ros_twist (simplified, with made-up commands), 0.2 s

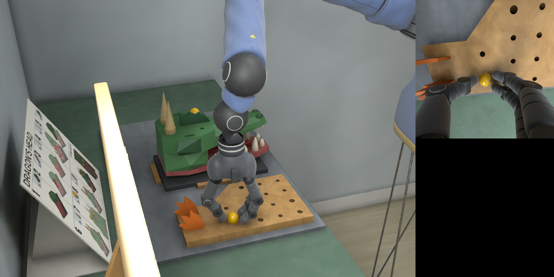R 704 134 57, -1 0 -100, -100 2 1, 29, tips 0 -26 176, 15 25 178, -15 26 178. Base. Camera 870 1090 809, -10 -87 -49, -99 13 -3

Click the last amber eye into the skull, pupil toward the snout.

twist: {linear: {x: 0.007, y: -0.004, z: -0.003}, angular: {x: 0.00, y: 0.00, z: 0.00}}
gripper: {position: 0.023}
thumb: {thumb_x: 0.000, thumb_y: 0.016, thumb_z: 0.000}
index: {index_x: 0.000, index_y: -0.020, index_z: 0.000}
middle: {middle_x: 0.000, middle_y: -0.018, middle_z: 0.000}
cmd_vel: {linear: {x: 0.000, y: 0.000}, angular: {z: 0.00}}
